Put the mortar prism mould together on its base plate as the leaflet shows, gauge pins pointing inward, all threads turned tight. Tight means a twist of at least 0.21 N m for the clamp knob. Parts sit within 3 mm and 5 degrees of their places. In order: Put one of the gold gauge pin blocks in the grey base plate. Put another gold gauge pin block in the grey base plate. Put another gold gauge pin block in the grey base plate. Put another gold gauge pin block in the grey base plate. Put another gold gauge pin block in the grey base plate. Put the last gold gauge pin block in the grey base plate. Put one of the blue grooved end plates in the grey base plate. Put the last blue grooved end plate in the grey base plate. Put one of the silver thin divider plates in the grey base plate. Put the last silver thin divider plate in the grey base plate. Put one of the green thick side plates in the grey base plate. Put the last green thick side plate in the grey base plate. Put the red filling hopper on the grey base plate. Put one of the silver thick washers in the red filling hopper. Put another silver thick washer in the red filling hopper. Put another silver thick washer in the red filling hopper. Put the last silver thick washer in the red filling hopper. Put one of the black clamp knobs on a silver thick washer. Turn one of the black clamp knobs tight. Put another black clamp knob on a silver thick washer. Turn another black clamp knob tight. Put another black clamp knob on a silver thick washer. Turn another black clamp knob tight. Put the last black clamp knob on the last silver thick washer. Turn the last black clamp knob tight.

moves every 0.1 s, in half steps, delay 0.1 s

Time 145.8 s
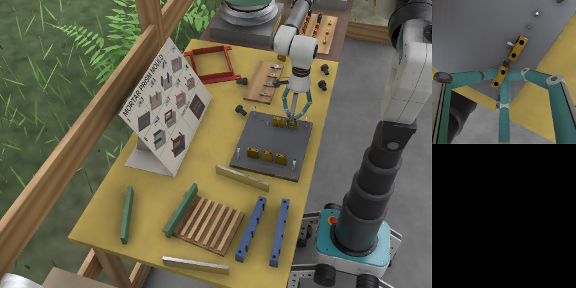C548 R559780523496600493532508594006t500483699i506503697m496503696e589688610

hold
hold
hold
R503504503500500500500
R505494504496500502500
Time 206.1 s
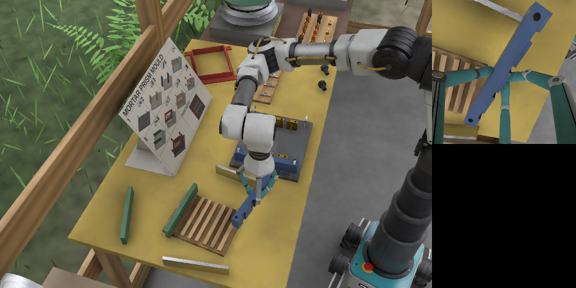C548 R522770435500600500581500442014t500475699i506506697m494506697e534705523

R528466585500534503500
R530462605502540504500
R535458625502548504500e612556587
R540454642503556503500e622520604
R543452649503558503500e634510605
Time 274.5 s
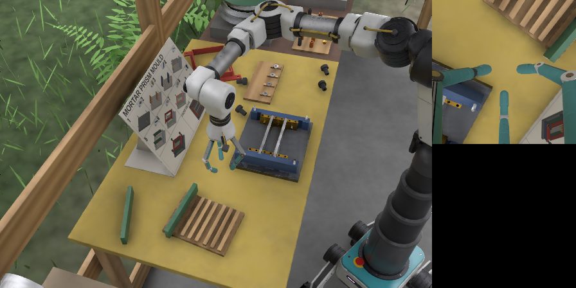C548 R493768461501600500407501536046t500471699i526515699m475515699e538688541

R375498391500508503500
R379498395500508503500
R387502404500508503500
R413510426500506503500
R441518452
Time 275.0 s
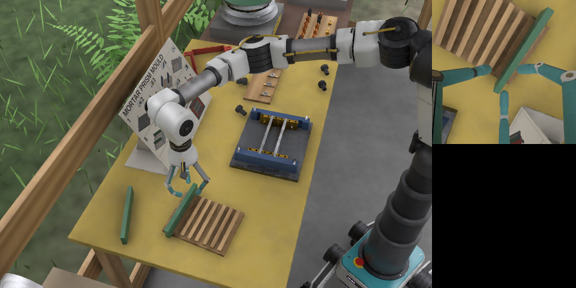C548 R467768439501600500409501541046t500471699i526515699m475515699e525697510

R469516477500502503500
hold
hold
hold
R503498500
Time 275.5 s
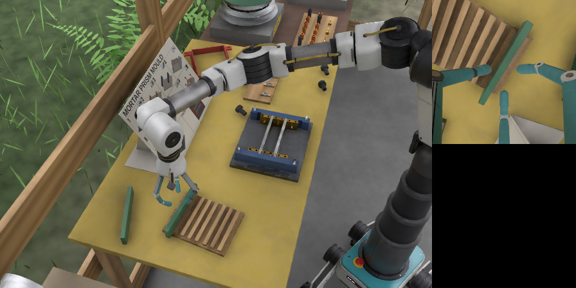C548 R462771434501600500409501542046t500471699i526515699m475515699e523697499

hold
R503504500
R503518500
R504534501
R504546501
R504550501
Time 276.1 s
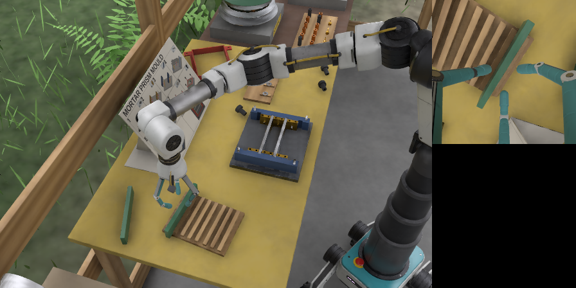C548 R461775434501600500409500542046t500471699i526515699m475515699e524698499

R503548500
R503536500500500503500
R503520500
hold
hold
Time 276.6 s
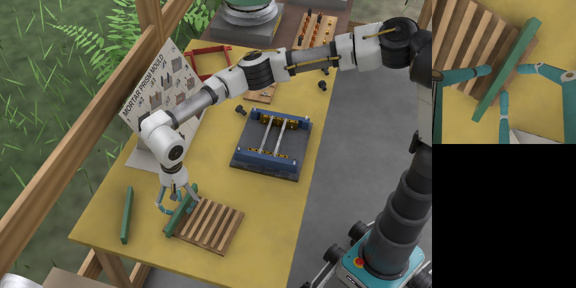C548 R461783434500600500409500542046t500471699i526515699m475515699e524702498

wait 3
R504496501
hold
R504496501
R504496501
hold
hold
Rt500505500i496498500m503498500
hold
Rt500505500i496498500m503498500
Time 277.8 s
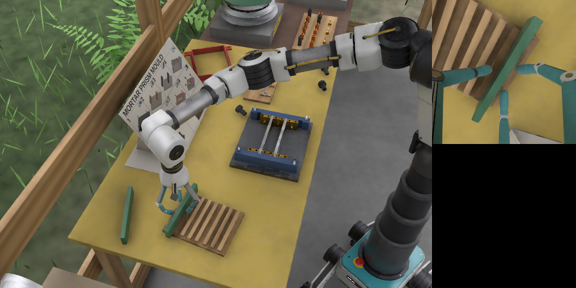C548 R462783434500600500409499542042t500473699i524514699m476514699e525702498

Rt500505500i496498500m503498500
Rt500505500i496498500m503498500
Rt500505500i497498500m503498500
Rt500505500i497498500m503498500
Rt500505500i497498500m503498500
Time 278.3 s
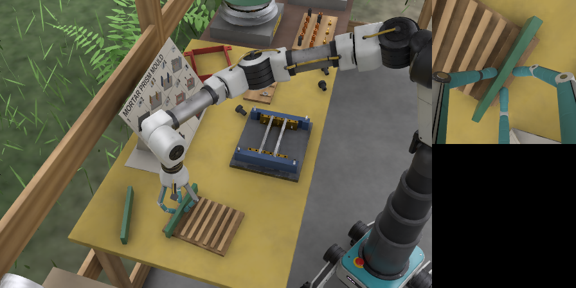C548 R462783434500600500409499542029t500481699i518511699m481511699e525702498

Rt500500501i497498500m503498500
Rt500499500i497498501m503498501
Ri497498500m503498500
Ri496497500m504498500
Ri495497500m505497500
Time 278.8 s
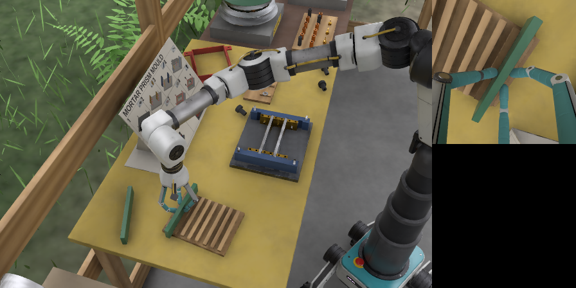C548 R461783434500600500409500542021t500482700i514508700m485508699e525702498

hold
Ri501500500m504497500
Rm505497500
Rm505497500
Rm505496500
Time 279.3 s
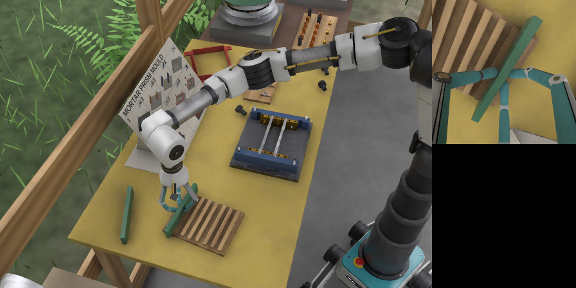C548 R461783434500600500409499542016t500481700i512507700m491506700e525702498

Rm506495499
Rt500506498i493496497m508494496
Rt500517494i479488491m520486489
Rt500528489i468481484m531479481
Rt500531487i470481483m532477479
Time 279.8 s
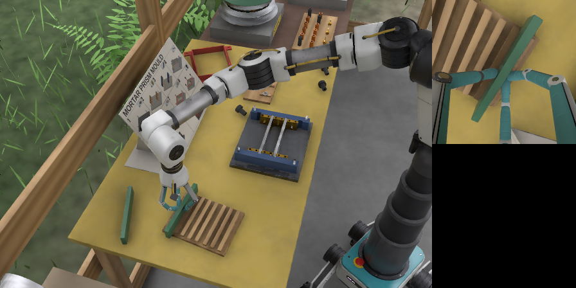C548 R461783434500600500409499542007t500483699i506505697m497505699e525702498

Ri469481482
Rt500529488m531477480
hold
R503486500
R503472500m532478479
R503446500
R504416498
R515392513
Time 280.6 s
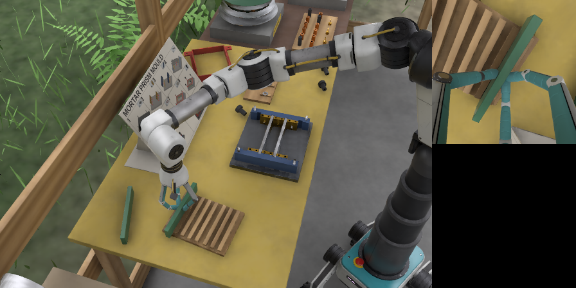C548 R461781434500600501409499542006t500484698i505505697m498505699e524701499

R533386538500498500500
R557404573500496500500
R579438602
R595468620500494497500
R602484628500494497500
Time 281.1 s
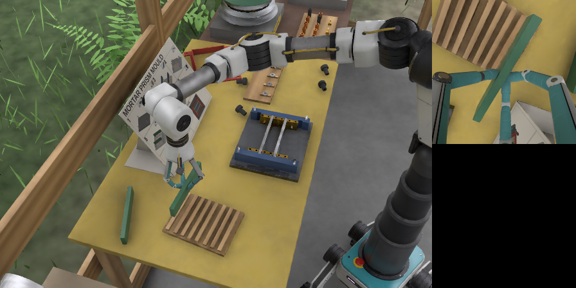C548 R468763444499600500409499541006t500484698i505505697m498505698e526694514

R605490631500494497500
R606492632500494497500
R608490630500494497500
R606490629501494498500
R603490629501494498500
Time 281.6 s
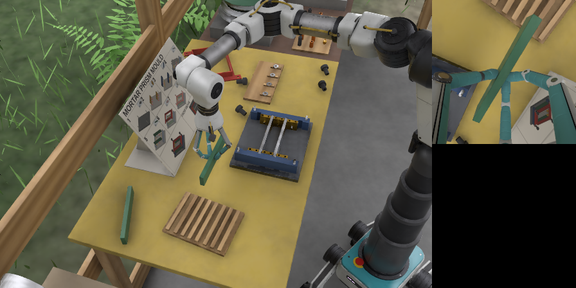C548 R489763471499600500407499537006t500484698i505505697m498505698e540684545

R603492629
R603492629500494497500e612388585
R600490624
R590496611500496497500
R576508594500496497500
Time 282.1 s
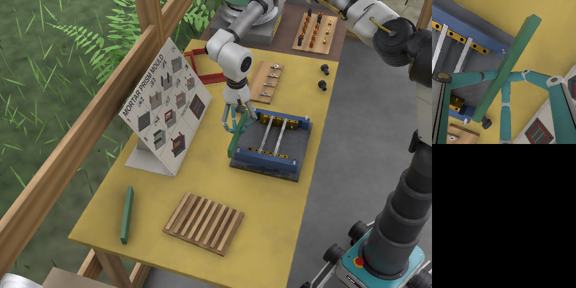C548 R509763498499600500406499533006t500484698i505505697m498505698e562661565

R556520567
R534526541
R519522518
hold
R504502501
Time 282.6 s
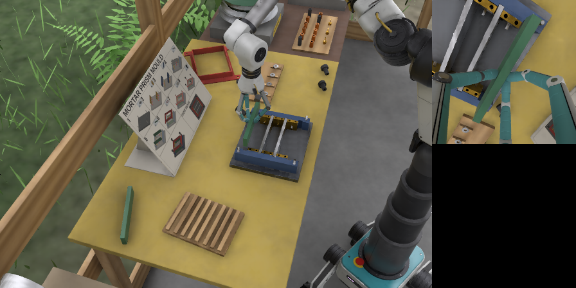C548 R520767512500600500405500531006t500484698i505505697m498505698e573652570

hold
hold
hold
hold
hold
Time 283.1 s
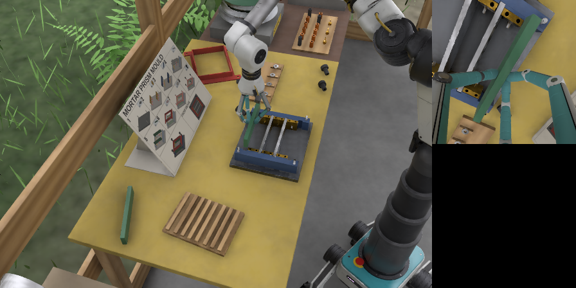C548 R520769512501600500405500531006t500484698i505505697m498505698e573652570

hold
R503492497
hold
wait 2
R505494497504502501500
R505496494507504501500
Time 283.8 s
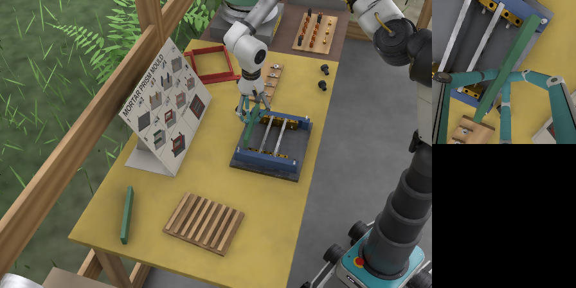C548 R520769512501600500405500531006t500484698i505505697m498505698e572652570

R505498494511506499500
R505498494511506499500
R504498495
R505498497
R507498498
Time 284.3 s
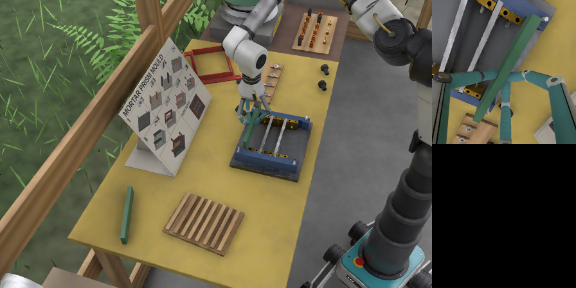C548 R520770512501600506406499534006t500484698i505505697m498505698e569654568

R508498499
R507498498
R501496498
R497496500
R496496502
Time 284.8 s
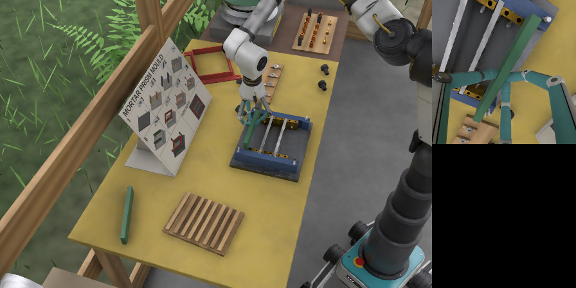C548 R521771512501600507406498534006t500484698i505505697m498505698e568654568

R502496501
R507496498
R511496496
R511496496
R505496497
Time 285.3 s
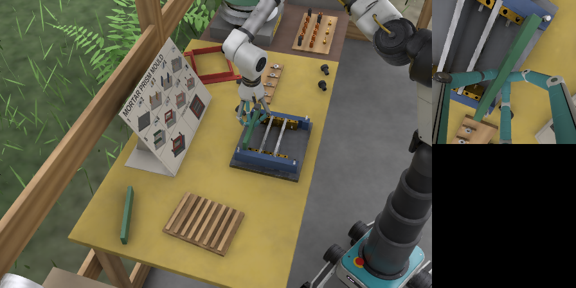C548 R520772512501600507406498534006t500484698i505505697m498505698e568655568

R500496497
R497496495
R497496495
R501496493497500500500
R505496494496500502500
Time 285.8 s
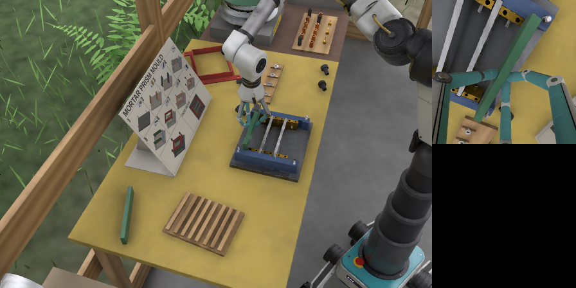C548 R520773512501600507406498534006t500484698i505505697m498505699e567655568

R508496494495504503500
R508496494495504503500
R504496495496502502500
R501494496497496500500
R497494497497494500500
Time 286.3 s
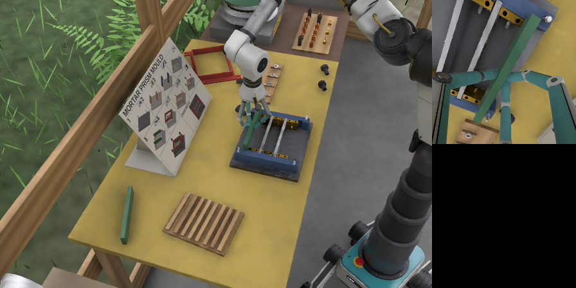C548 R521773512500600504407498536006t500484698i505505697m498505699e568655568

R497494497497492500500
R500492497497498500500
R505492497499502502500
R508492496499506502500
R509492495499508502500
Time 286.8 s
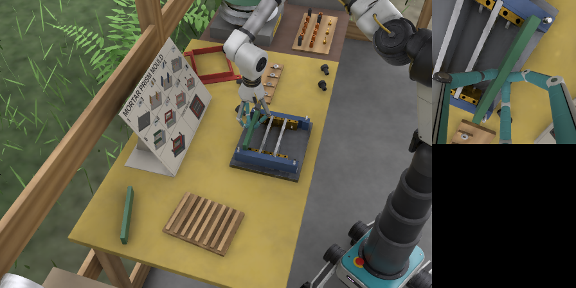C548 R520774512500600503406499533006t500484698i505505697m498505699e569654568

R505492497497504500500
R501494498497498500500
R498494499499494502500
R497494500499492502500
R501494498500496500500
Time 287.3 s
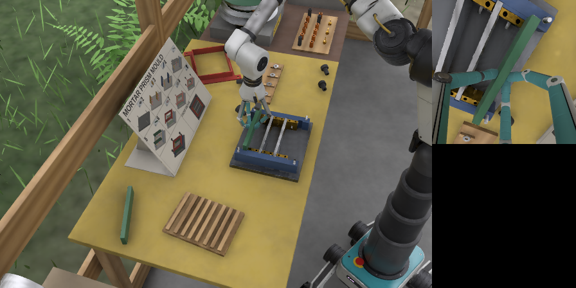C548 R520774512499600502406499534006t500484698i505505697m498505699e569654569

R504492498500502500500
R508494496500506500500
R510494498499508502500
R507494498497504500500
R503496500498498499500
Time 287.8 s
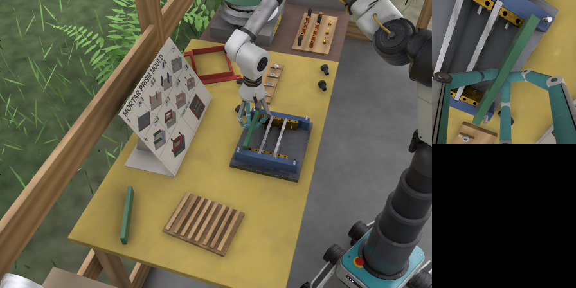C548 R520774512499600502406498535006t500484698i505505697m498505698e569654569

Rm532477479
hold
hold
hold
hold
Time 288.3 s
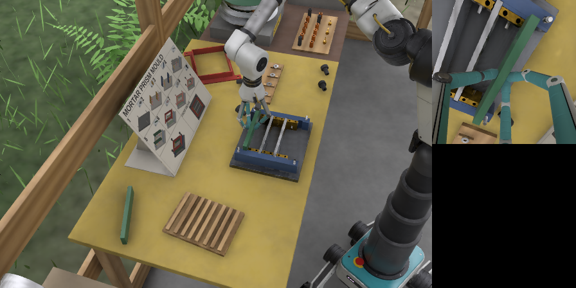C548 R520775512499600501406499534006t500484698i505505697m498505699e569654569

R506500499495500503500
R506508502489500504500
R506516502489500504500
R504520501
R504524498
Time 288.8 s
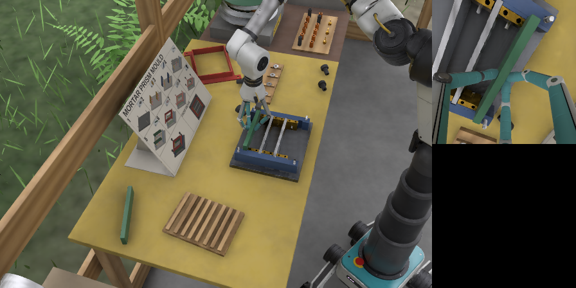C548 R520777512498600497406499534006t500484698i505505697m498505699e571653569

R504522495
R502514494
hold
hold
hold
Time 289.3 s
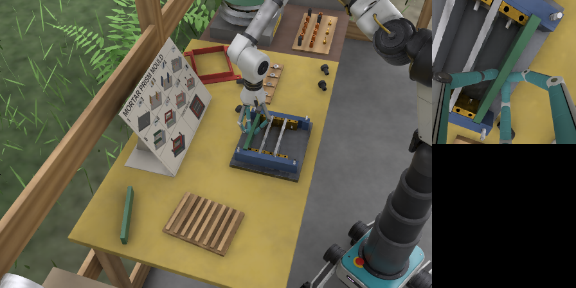C548 R520782512497600496406499534006t500484698i505505697m498505699e569655569

hold
hold
R503496497t500515495i484490493m517488491
Rt500501500i500500501m500500501
Rt500499500i501500500m499500500
Rt500499500i501500500m499500500
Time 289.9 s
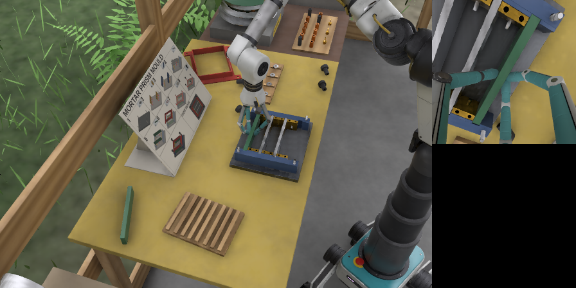C548 R520782512497600496406499534008t500483698i505506698m497506699e569655568

Rt500498500i501500499m499500499
Ri502500499m499500499
Rt500491500i512505500m488505499
Rt500489500i518508501m479508499
Rt500493500i513506501m482507500
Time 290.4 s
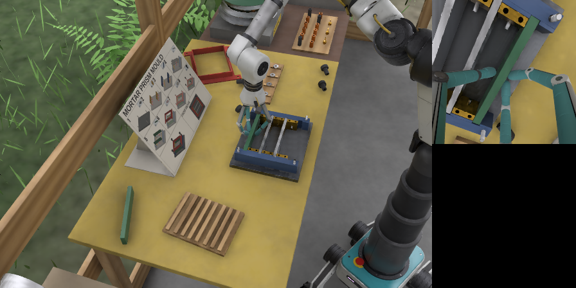C548 R520782512497600496406499534024t500476699i514509698m489510699e569655568

Rt500499501i505502502m492503501
Rt500503501i500499501m500499501
hold
hold
hold
R504476498e512498505
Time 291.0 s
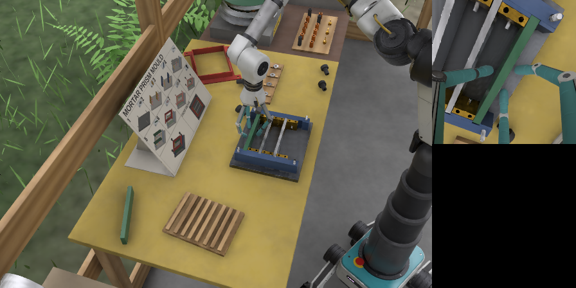C548 R520782512498600496406499534040t500474700i523513700m477513699e569655569

R503452497500502500500e524490512
R493418486500512500500
R479400472500526500500t500497500i502501500m498501500
R457416446500552497500i503502500m497502500
R436446424498578496500
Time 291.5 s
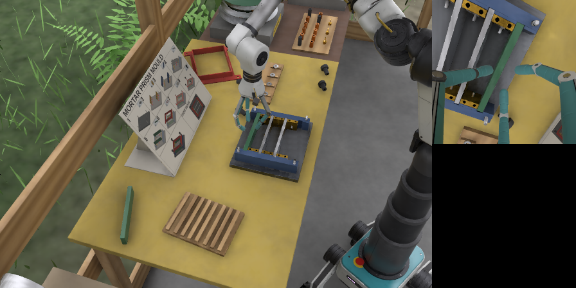C548 R518769509497600496410499543042t500472700i524513700m476514699e572653570

R419476407498594496500m499501500
R413490402498602496500
R412496399498602496500
R414498397500604497500
R414498397500604497500
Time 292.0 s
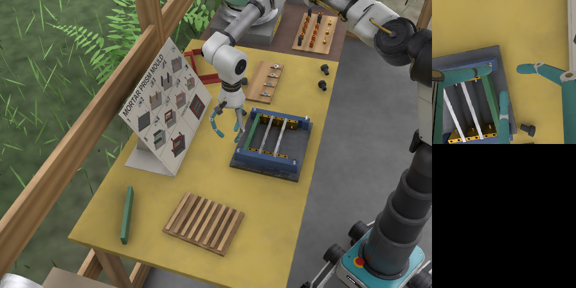C548 R501765491499600496456503590046t500471700i526515700m474515700e557665562

R414498397500604497500
R415496399500604497500
R417496400501604498500
R417496400501604498500e431566389
R415496399501604498500
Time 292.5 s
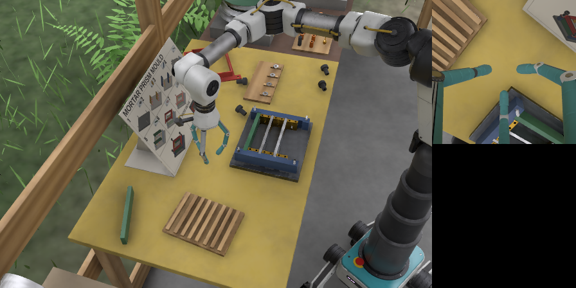C548 R483765470500600497528503596046t500471700i526515700m474515700e539686544

R414496400502604501500
R414496400502604501500
R415496401502604501500
R417496400501602498500
R422496407503596500500
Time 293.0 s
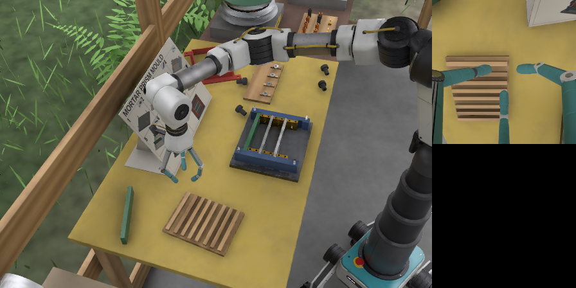C548 R464765449500600499586501551046t500471700i526515700m474515700e527695518

R430496416502588501500
R445496434503570503500
R463496454500550503500
R480496473500530503500
hold
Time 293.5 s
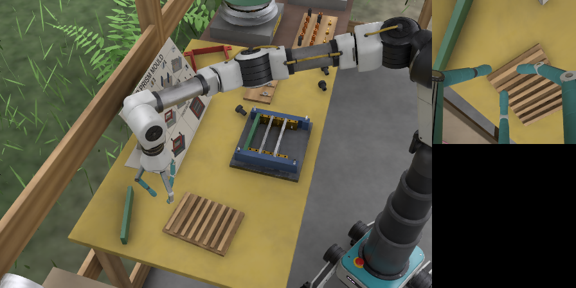C548 R451765434501600500600499500046t500471700i526515700m474515700e522694491

hold
R503498500
hold
hold
B502497501
B508487504
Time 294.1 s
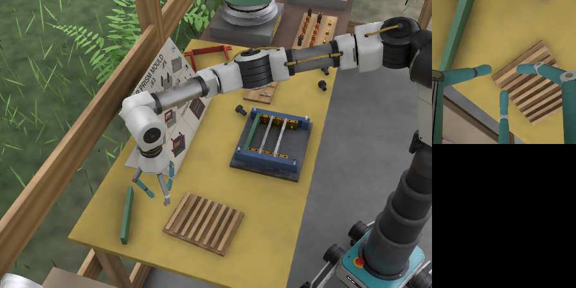C548 R450765433500600500600500496046t500471700i526515700m474515700e522693488

B517473507
B524461510
B527455512
B527456512
B524463510
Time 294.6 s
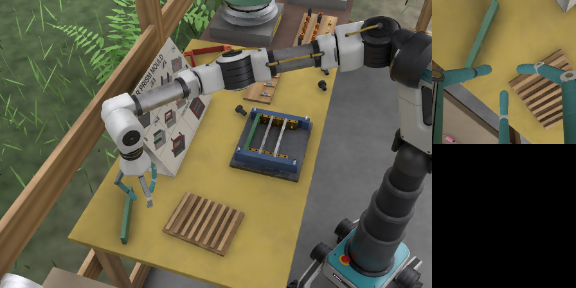C548 R434765431500600500600500499046t500471700i526515700m474515700e504694489

B517475508
B508489504
hold
hold
hold
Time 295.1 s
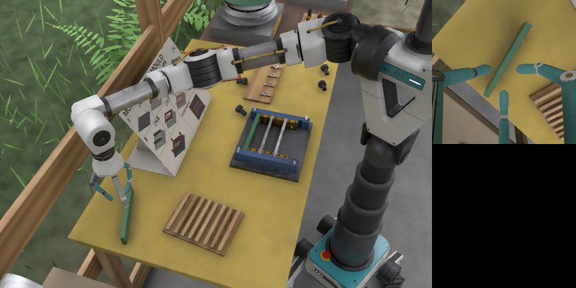C548 R419766432500600499600500501046t500471700i526515700m474515700e489693491

hold
hold
hold
hold
hold
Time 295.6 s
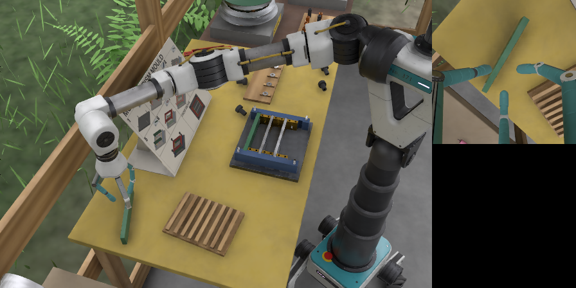C548 R421765431500600500600500501046t500471700i526515700m474515700e490693490

hold
hold
R505514504
R505532507
R504546508500498500500
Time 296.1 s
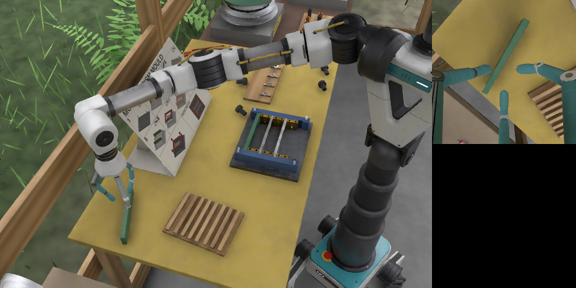C548 R421765431500600500600500501046t500471700i526515700m474515700e490694490

R503544505
R505530504
R504514501
R504502501502500501500
hold
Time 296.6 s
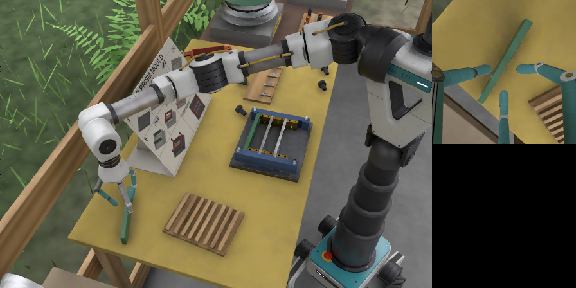C548 R421774432500600500600500502046t500471700i526515700m474515700e490697490

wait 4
R503496503
hold
hold
R504510501
R504526501
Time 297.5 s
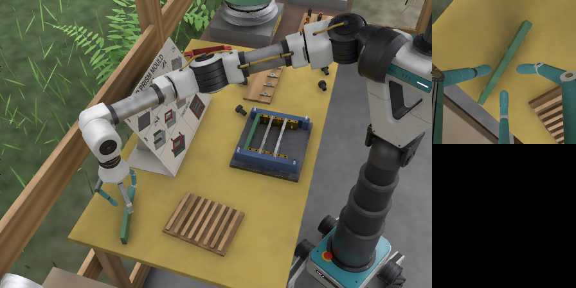C548 R421774433500600500600500502046t500471700i526515700m474515700e490697490

R504544501498500499500
R503550503
R503550503
R504542501
R503528500
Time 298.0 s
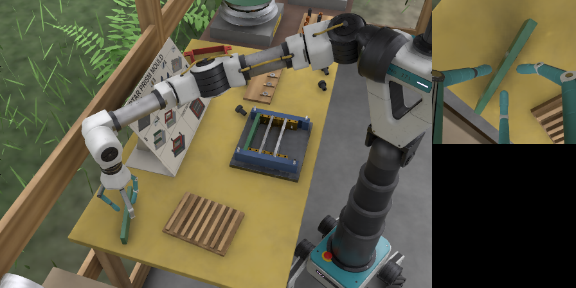C548 R421782433501600500600499502046t500471700i526515700m474515700e491700488

R504514501
hold
hold
hold
Rt500504500i497499500m502498500
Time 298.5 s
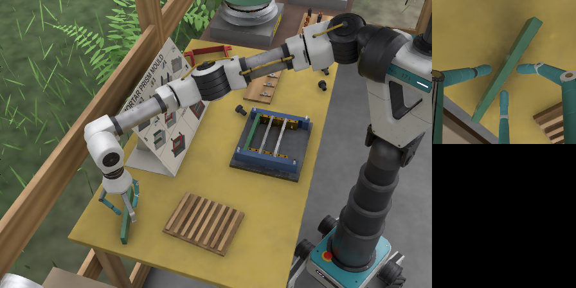C548 R420786433501600500600499502046t500471700i526515700m474515700e492702487

Rt500506500i496497500m504497500
Rt500506500i496497500m504497500
Rt500506500i496497500m504498500
Rt500506500i496498500m504498500
Rt500506500i495498500m504498500
